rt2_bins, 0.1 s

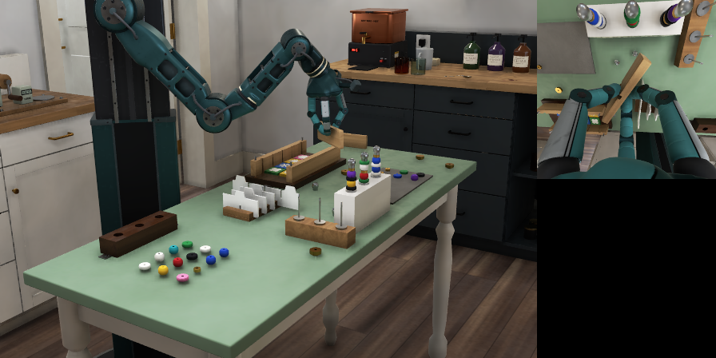R 130 510 227, -2 8 -100, 30 -95 -9, 8, tips 0 -18 153, 9 5 150, -8 5 151. Base. Camera 1830 151 644, -95 11 -30, 12 99 -2

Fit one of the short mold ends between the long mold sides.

0 107 125 121 128 128 138 255 128 128 128 128 128 128 128 128 128 128 128 128
